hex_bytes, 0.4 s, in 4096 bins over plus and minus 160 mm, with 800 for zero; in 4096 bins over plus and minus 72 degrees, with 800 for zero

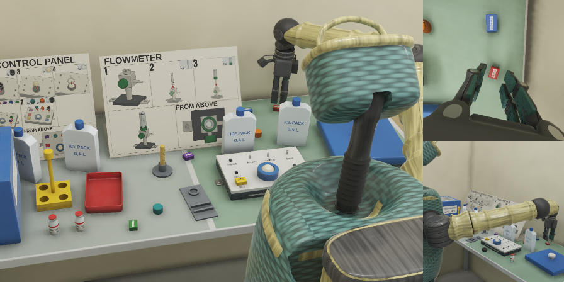R 271 1050 1814, -1 100 -1, 13 1 99, 39. Camera 1109, 2 57 82, 100 -4 0

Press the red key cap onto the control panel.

80380481C7FE8067FEA5E
